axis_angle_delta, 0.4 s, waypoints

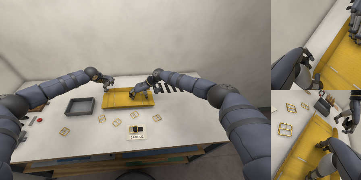R 598 -30 14, 2 0 -100, 0 100 0, 92, tips 14 -4 125, 22 97 127, 4 108 124, -13 102 122, -28 101 104. L 652 181 52, -2 1 -100, -93 35 3, 24, tips 16 -22 106, 15 -80 110, 7 -43 75, -10 -40 66, -22 -39 60. Base. Head 0 46. Camera 122 0 581, 70 0 -72, 0 -100 0

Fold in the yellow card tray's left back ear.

right position: 0.0 -0.6 -2.9; rotation: -0.88 0.48 -0.09 2.2; gripper: 7.7; thumb: 0.2 2.1 0.2; index: -0.2 -0.7 0.1; middle: 0.0 -0.9 0.2; ring: 0.0 0.0 0.0; little: 0.0 -0.1 0.0
left position: 0.2 2.7 -4.5; rotation: -0.45 -0.89 0.00 1.1; gripper: 1.9; thumb: 0.0 0.0 0.0; index: 0.1 0.7 -0.3; middle: -0.1 0.0 0.0; ring: -0.1 0.0 0.0; little: 0.1 0.0 0.0
base: 0.0 0.0 0.0
